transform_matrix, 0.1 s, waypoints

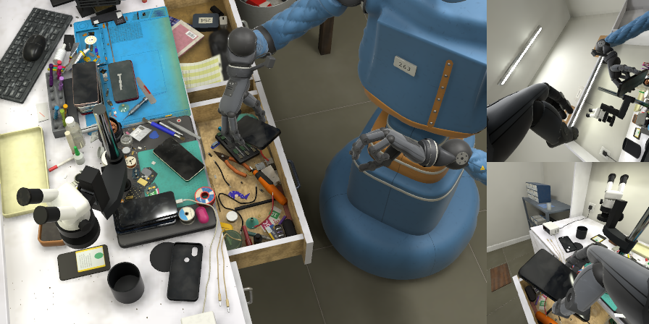R 513 -309 191, 4 49 -87, 97 -23 -8, 67, tips 17 5 124, 27 89 125, 6 88 125, -14 43 56. L 519 -7 292, 76 -55 -34, 7 59 -80, 26, tips 17 -26 124, 25 -68 124, 6 -68 125, -13 -40 66. Camera 1419 277 1709, -45 -30 -84, -52 85 -3
right matrix: 0.236 0.971 0.043 0.513 0.841 -0.226 0.492 -0.309 0.487 -0.079 -0.870 0.191; gripper: 0.067; thumb: 0.017 0.005 0.124; index: 0.027 0.089 0.125; middle: 0.006 0.088 0.125; ring: -0.014 0.043 0.056
left matrix: -0.643 0.071 0.763 0.519 -0.589 0.592 -0.551 -0.007 -0.491 -0.803 -0.339 0.292; gripper: 0.026; thumb: 0.017 -0.026 0.124; index: 0.025 -0.068 0.124; middle: 0.006 -0.068 0.125; ring: -0.013 -0.040 0.066

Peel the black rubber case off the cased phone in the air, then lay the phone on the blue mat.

right matrix: 0.361 0.931 0.061 0.475 0.856 -0.356 0.375 -0.403 0.371 -0.083 -0.925 0.181; gripper: 0.053; thumb: 0.018 0.027 0.123; index: 0.026 0.076 0.125; middle: 0.006 0.077 0.123; ring: -0.013 0.042 0.056
left matrix: -0.642 0.072 0.763 0.515 -0.590 0.590 -0.552 0.013 -0.490 -0.804 -0.336 0.294; gripper: 0.027; thumb: 0.017 -0.025 0.124; middle: 0.006 -0.067 0.125
